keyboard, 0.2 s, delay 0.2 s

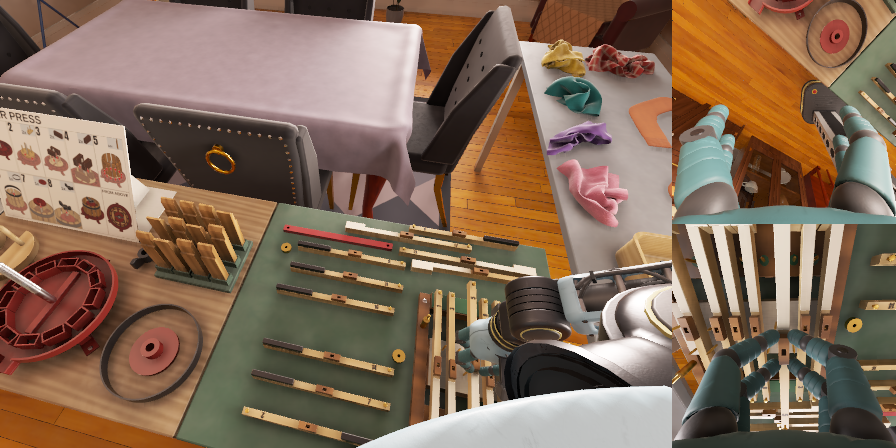R 256 624 174, 0 100 1, -97 0 23, 7, tips 19 -12 131, 19 11 131, -19 11 131, -19 -11 131. L -489 358 19, 0 100 0, 91 0 41, 112, tips 19 66 131, 19 -66 131, -19 -66 131, -19 66 131. Base. Camera 730, 0 79 61, 100 0 0

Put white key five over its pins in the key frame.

R> x7
